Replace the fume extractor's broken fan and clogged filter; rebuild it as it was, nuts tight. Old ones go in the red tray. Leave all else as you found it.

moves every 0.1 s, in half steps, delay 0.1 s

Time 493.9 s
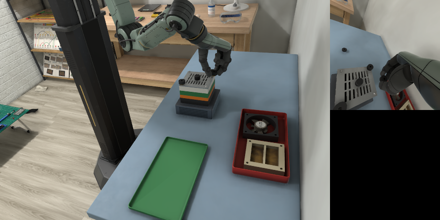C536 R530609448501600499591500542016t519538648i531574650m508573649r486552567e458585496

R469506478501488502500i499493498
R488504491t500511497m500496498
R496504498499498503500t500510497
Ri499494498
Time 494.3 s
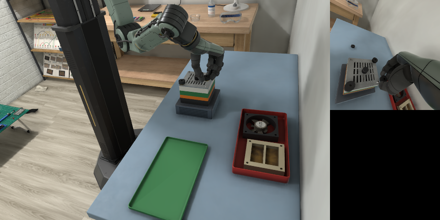C536 R525610444501600500587500549016t519538648i531574650m508573649r486552567e456584492

hold
Rt501512497i499493498
Rt501513496m500495498
Rt501514496i499492498m500494498
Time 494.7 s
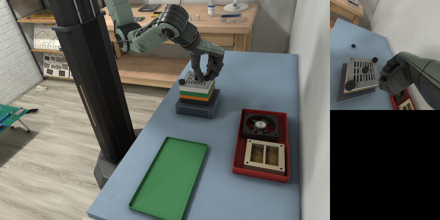C536 R524610444500600500587500549016t519538648i531574650m508573649r486552567e457584492

hold
hold
hold
Rt501512497m500495498
hold
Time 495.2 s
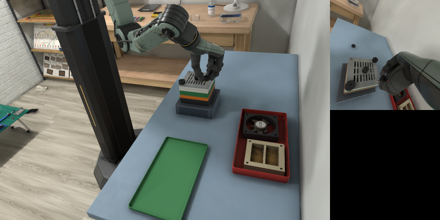C536 R524610444500600500587500549016t519538648i531574650m508573649r486552567e457584492

Rt500511497i499493498
hold
Rt500510497i499494498m500496498
hold
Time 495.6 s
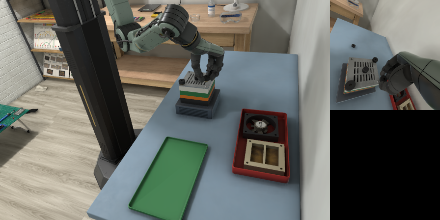C536 R524610444500600500587500549016t519538648i532574650m508573649r486552567e457584492

R499502503
R499506503t501511497
R499518503t501513497i498493498m500495498
R499528503502500499500
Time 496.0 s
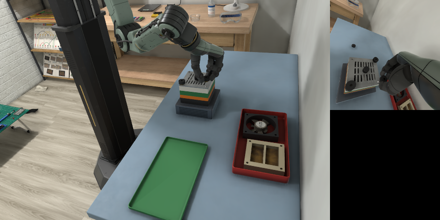C536 R524611445500600500587500549016t519538648i531574650m508573649r486552567e456584492

R499524503
R500514500500500500500
R500508500t501511497
R500504500500504500500t501510497i499494498m500496498
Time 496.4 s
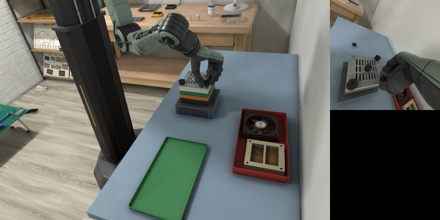C536 R524616445500600501587500549016t519538649i531574650m508573649r486552567e455585494

R500502500500524500500
R498502501500550500500t501509498m500496499
R499502503498568501500t501511497
R499502503498578501500t502513496i499493497m499495498
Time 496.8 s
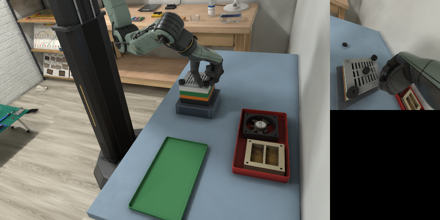C536 R524616445500600501597500525017t519537648i531574650m508573649r486552567e453587498

R499502503499580498500i499493498
R501502502499578498500
R501502502500576500500t502516496i498491498m500493498
R501502502498572501500t502517495i498491497m500493497
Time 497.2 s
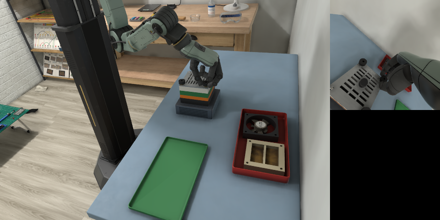C536 R524616445500600501594500467016t519538648i531573650m508573649r486552567e446591512

R501502502498568501500
R501502502498566501500t502515496i498492497m500494498
R501502502498566501500t502514496
R501502502500568500500m500495498
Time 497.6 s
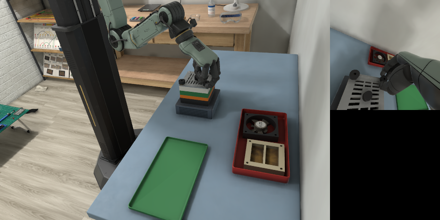C536 R524616445500600500565500424016t519538648i531574650m508573649r486552567e443592519

R501502502500570500500
R501502502498570501500
R501502502498574501500
R501502502501576502500
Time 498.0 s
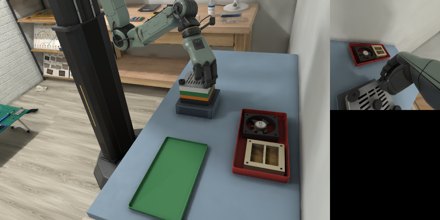C536 R524616446501600500518499402016t519538648i531574650m508573649r486552567e447592519

R503502501501570502500
R503500501501558502500
R501500502501536502500t502515495i499491497m500493497
hold
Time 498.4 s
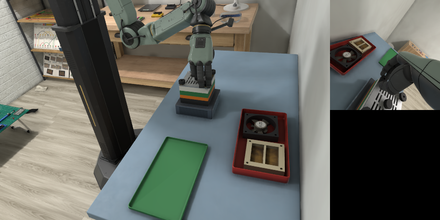C536 R525616446501600499471500404016t519538648i531574650m508573649r486552567e457590515

Rt502516495
R500500500t503517495i498490497
Rt502515496i498491498
R500500500500486500500t501506498i499496499m500497499
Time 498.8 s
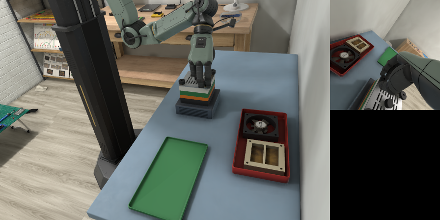C536 R524616446500600500469500405016t520538648i531574650m508573649r486552567e459589514

R500498500500464500500t499500500i500500499m500501500
R500498500500444500500t499499500i500501500
R500498500500428500500i500501500m500501500
R498498501499424498500t500499500i500501500m500501500
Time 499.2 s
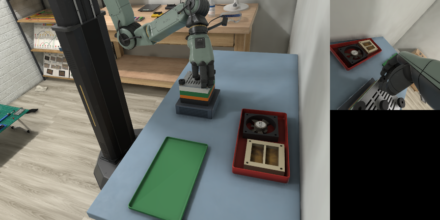C536 R524616446500600500500500400019t519536648i531575650m508574649r486552567e453591516

R500500500501426497500i500499500r501498506
R500500500501430497500t500502500i499499500r501496512
R500500500499432498500t501514496i499493498m500494498r501497509
R498500501500440500500t503527491i498488496m499488495r500500501
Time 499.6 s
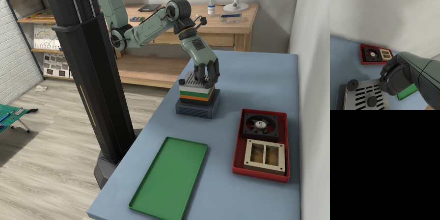C536 R524616446500600500553500415019t520536648i531575650m508575649r487549576e444592519

R499500498500452500500t503532488i498485495m499485494r500500496
R499500498499480498500t503529489
R500498500499516498500t502528489m500487494r500500497
R500500500500542500500t501526490i498488496m500488495r500501497
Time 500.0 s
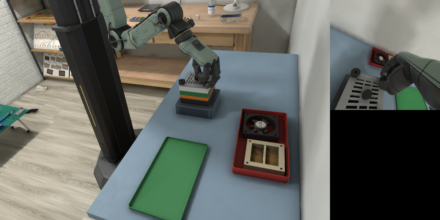C536 R524616446501600500573499431015t521539648i531573649m507573649r487548574e443593519

R500500500501558502500t501524491i498490496m500489495r500501497
R500500500500568500500t501520493i498492497m500490496r500501497
R500500500500572500500t501518494r500501497
R500500500500574500500t501517495i498493498m499491496
